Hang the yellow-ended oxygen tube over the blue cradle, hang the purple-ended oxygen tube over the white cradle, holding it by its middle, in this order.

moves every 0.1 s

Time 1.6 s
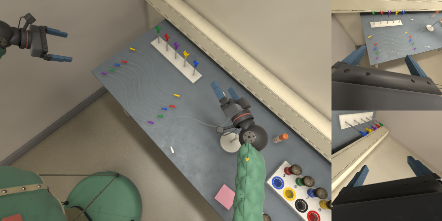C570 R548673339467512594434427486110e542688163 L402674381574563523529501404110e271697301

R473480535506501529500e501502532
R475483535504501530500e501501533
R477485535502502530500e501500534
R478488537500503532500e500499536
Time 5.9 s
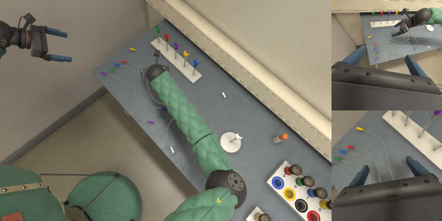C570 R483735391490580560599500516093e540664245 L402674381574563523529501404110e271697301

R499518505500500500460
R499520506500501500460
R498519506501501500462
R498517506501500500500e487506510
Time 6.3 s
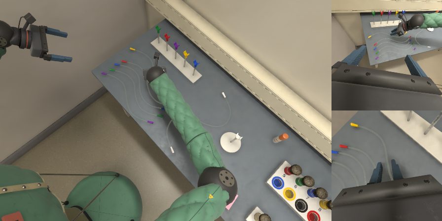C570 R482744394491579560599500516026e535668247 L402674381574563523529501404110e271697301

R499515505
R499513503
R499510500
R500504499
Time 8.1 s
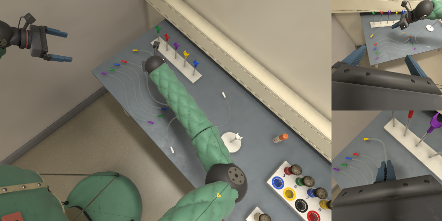C570 R483723396491579560599500515004e540658249 L402674381574563523529501404110e271697301

R507436499500512500500e508477506
R510436498500516500500e506478507
R512437497500518500500e504479509
R516436497501519500500e504477510
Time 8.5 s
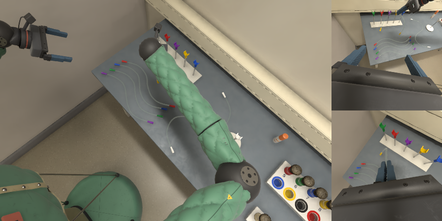C570 R487695395504579561600500493004e544648250 L402674381574563523529501404110e271697301

R519440496500519500500e504476509
R529442495500519500500e505475507
R537451493500519499500e506479502
R549468491501519499500e508485496
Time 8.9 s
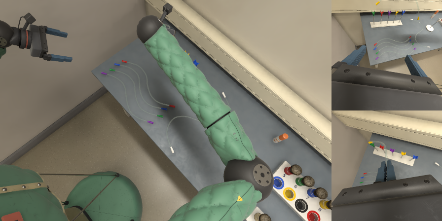C570 R499672393521579557594500465004e548637251 L402674381574563523529501404110e271697301

R558486490501519500500e509493491
R558510490500519500500e505505490
R552527490500519500500e500514492
R538543492501519499500e493523498
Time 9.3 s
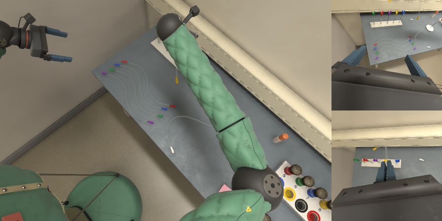C570 R523674389537579549580500440004e551638246 L402674380574563523529501404110e271696301

R526553493501518499500e488528503
R514555495500512499500e486529504
R508549497500506499500e487525503
R503537498500503500500e489519503
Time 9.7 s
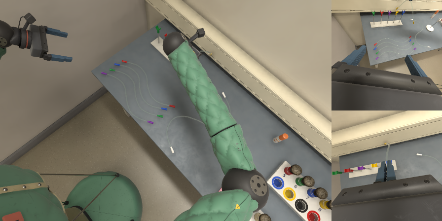C570 R532698387546578541567500425004e547649245 L402674381574563523529501404110e271697301

R501526497e491514503
R500514498
R499508498
R499502499
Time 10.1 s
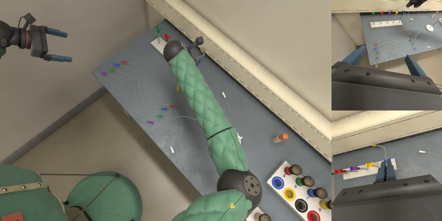C570 R532706387546579540566500425004e546653245 L402674380574563523529501404110e271697301

hold
hold
hold
hold
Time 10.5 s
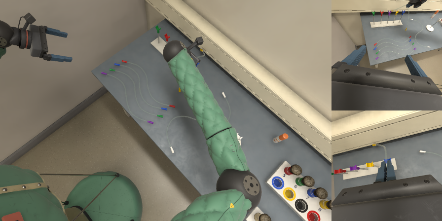C570 R532706387546579540566500425004e545653245 L402674381574563523529501404110e271697301

hold
hold
hold
hold
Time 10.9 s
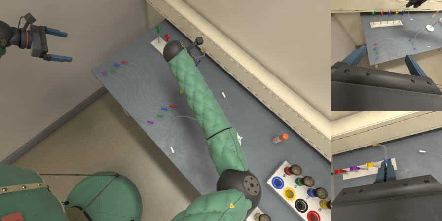C570 R532706387546579540566500425004e545653245 L402674381574563523529501404110e271697301

hold
hold
hold
hold
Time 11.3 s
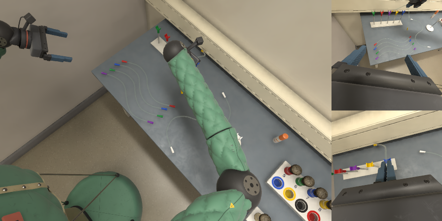C570 R532706387546579540566500425004e545653245 L402674381574563523529501404110e271697301

hold
hold
hold
hold
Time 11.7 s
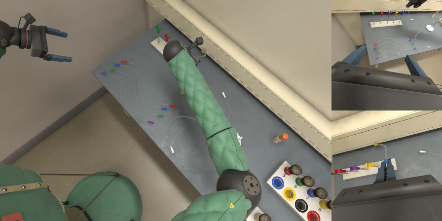C570 R532706387546579540566500425004e545653245 L402674381574563523529501404110e271697301

hold
hold
hold
hold
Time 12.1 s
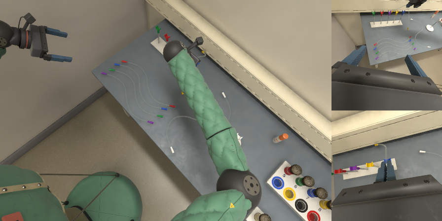C570 R532706387546579540566500425004e545653245 L402674381574563523529501404110e271697301

hold
hold
hold
hold
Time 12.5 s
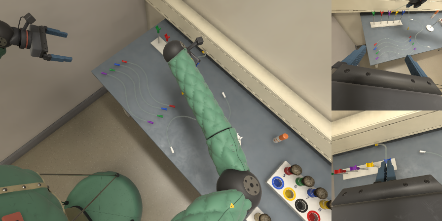C570 R532706387546579540566500425004e545653245 L402674381574563523529501404110e271697301

R500505498
R500512498
R499516498
R499516499
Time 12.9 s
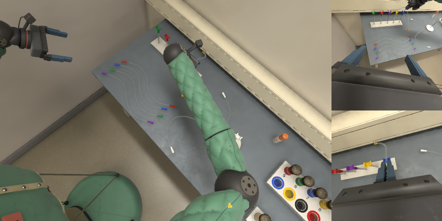C570 R532711387547579540566500425004e544656245 L402674381574563523529501404110e271697301

R499515499e494506504
R500512498e495504504
R500509498
R500509498
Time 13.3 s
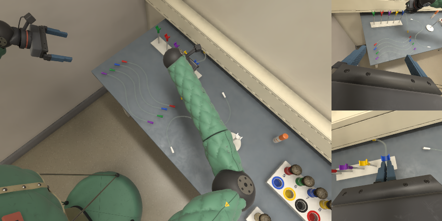C570 R532718387547579540566500425004e543658245 L402674381574563523529501404110e271697301

R500504499
R500500499501500500526
hold
R500498498500500500500
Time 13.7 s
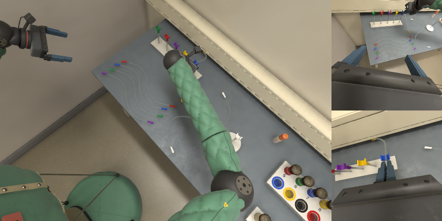C570 R532719387547578541566500425012e543659244 L402674381574563523529501404110e271697301

hold
hold
hold
hold
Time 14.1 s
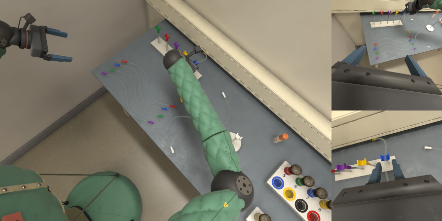C570 R532719387547579541566500425030e543659244 L402674381574563523529501404110e271697301

hold
R497490497500497500500
R493481495500494500500
R483473490499490500500e510488495
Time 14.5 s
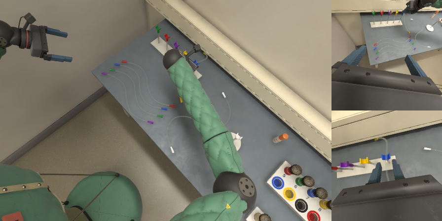C570 R530715386545579543569500428030e544658243 L402674381574563523529501404110e271697301

R471472484499487500500e512487492
R458484478499484501500e510494489
R448500474499482501500e505504488
R443511473499481501500e501509490
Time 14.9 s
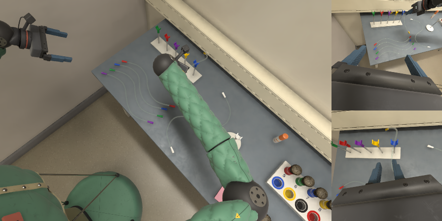C570 R513709378534579551584499446030e549655237 L402674380574563523529501404110e271697301

R443515474499481500500e499510492
R444518474498482500500e497511495
R444519475498482501500e496511497
R443520475499481501500e495510499
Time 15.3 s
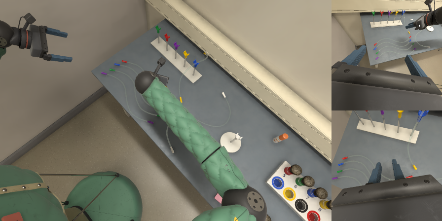C570 R488717368518581556596499471030e549659233 L402674381574563523529501404110e271697301

R444521476499481501500e493510502
R445523478498482501500e491511504
R445525479498482501503e489512507
R449526483499482501500e488511509
